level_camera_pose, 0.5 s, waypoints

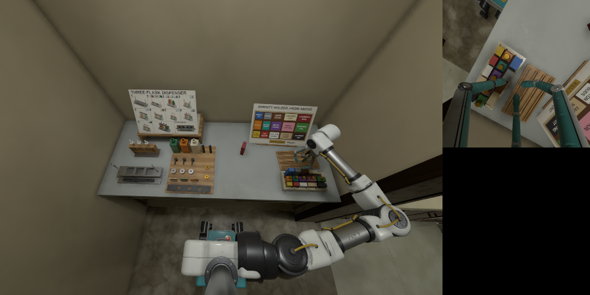R 472 920 426, -1 100 -1, -2 1 100, 36, tips 0 -34 200, 17 10 199, -17 10 199. Base. Camera 1100, -1 87 50, 100 1 0
R618730356499600499498501600036t500500500i500500500m500500500 B500500500

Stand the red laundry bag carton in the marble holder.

R575724379500600500438500578037t500499500i501500500
